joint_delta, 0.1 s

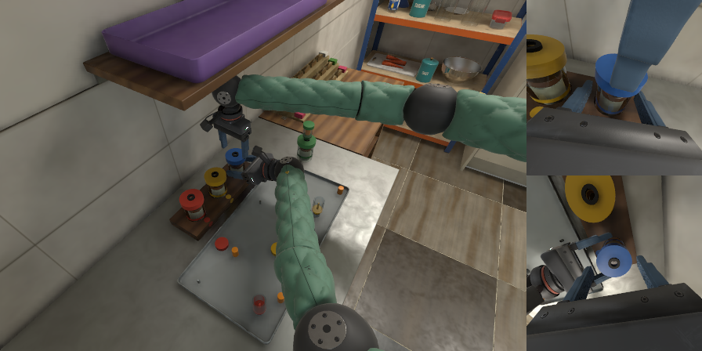R joints 74 25 -70 51 71 -90 -64, 1046 -285 132, 0 0 -100, 100 -5 0, 77. L joints 67 -10 -92 45 -3 -56 94, 1039 -285 59, 93 1 -37, 1 -100 0, 75. Torso joints 762. Base. Camera 599 232 725, 37 -57 -73, -84 -54 -1

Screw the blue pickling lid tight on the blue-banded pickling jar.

R509505475506516510237500 L500498501496501503499460 B500500500
